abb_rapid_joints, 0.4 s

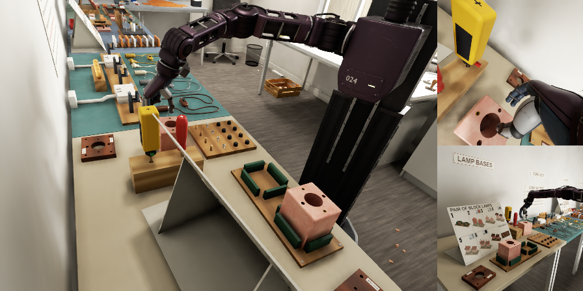R joints 97 45 -111 56 88 -62 41, 614 -367 140, -23 12 -97, 85 -46 -26, 40, tips 13 13 104, 20 66 105, 5 66 105, -9 34 55, -18 33 50. Torso joints 632. Base. Camera 1009 210 519, -62 -54 -57, -70 70 10
MoveAbsJ [96.7,45.5,-110.8,55.9,88.3,-62.3,41.4], vmax, fine, tool0;
g_MoveTo 39.8;
Set_thumb [12.8,13.2,104.5];
Set_index [20.0,65.5,105.3];
Set_middle [5.4,65.6,105.1];
Set_ring [-8.7,33.5,55.4];
Set_little [-17.6,32.6,49.6];
Set_torso [631.9];
Set_base [0.0,0.0,0.0];

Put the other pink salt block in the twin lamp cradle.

MoveAbsJ [95.8,45.3,-110.9,56.0,87.8,-61.4,42.3], vmax, fine, tool0;
g_MoveTo 39.9;
Set_thumb [12.8,13.4,104.5];
Set_index [20.0,65.4,105.3];
Set_ring [-8.7,33.6,55.3];
Set_little [-17.3,32.5,49.6];
Set_base [0.2,0.0,0.0];
